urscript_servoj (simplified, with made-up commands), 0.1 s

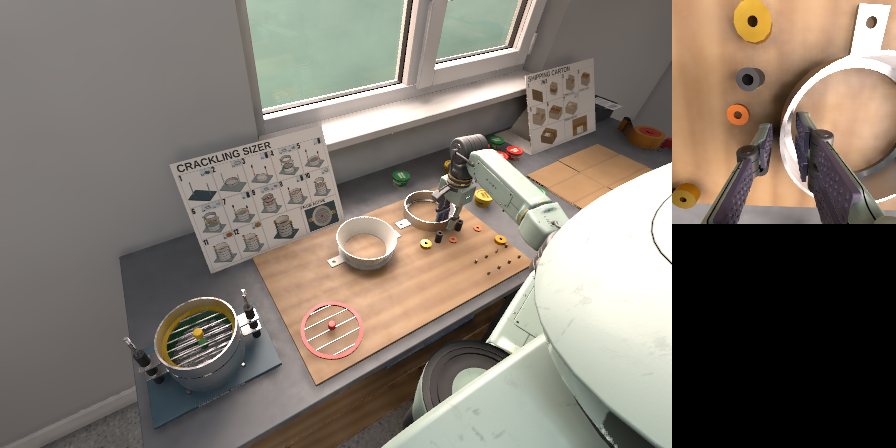R joints 79 94 -88 69 -87 93 -103, 678 -444 39, 0 0 -100, 100 5 0, 25. Torso joints 602. Base. Camera 180 211 736, 64 -35 -69, -48 -88 0
servoj([1.3767, 1.6327, -1.5353, 1.1959, -1.5252, 1.6246, -1.8003])
rq_move(202)
set_torso([0.602])
set_base([0.000, 0.000, 0.0000])

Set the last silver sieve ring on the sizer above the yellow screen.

servoj([1.3789, 1.6235, -1.5409, 1.2001, -1.5321, 1.6148, -1.7989])
set_base([0.000, 0.000, -0.0001])
